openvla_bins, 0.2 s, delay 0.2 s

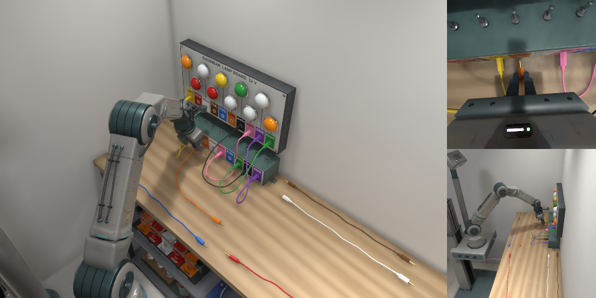R -104 -11 1369, 22 53 82, 73 47 -50, 11. Base. Camera 960, 1 -74 -68

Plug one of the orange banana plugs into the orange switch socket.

129 127 129 128 128 128 1 128 128 128
